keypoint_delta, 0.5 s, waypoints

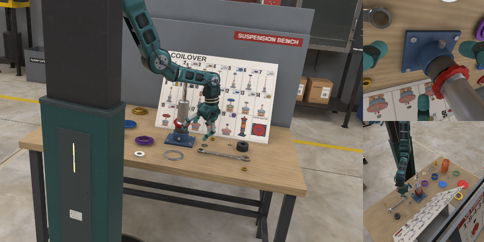R 113 599 1408, -39 88 28, -76 -48 43, 100, tips 0 -58 152, 50 29 152, -51 29 153. Base. Camera 692, 3 37 93, 100 -9 0

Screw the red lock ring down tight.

R466509544474490503515506497t500512500i490494500m510494500 B500500500
